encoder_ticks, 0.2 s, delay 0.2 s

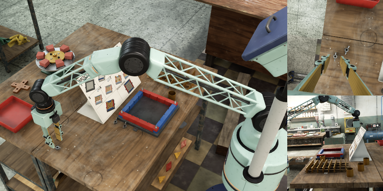R joints -28 60 61 0 59 26, 917 483 73, 0 0 -100, 3 -100 0, 46. Torso joints 166. Base. Camera -54 1171 1403, 39 -62 -68, -85 -53 0
1724,2732,2746,2052,2715,2349,46,166,0,0,2048

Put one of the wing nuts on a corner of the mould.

1724,2745,2753,2052,2694,2349,46,166,0,0,2048
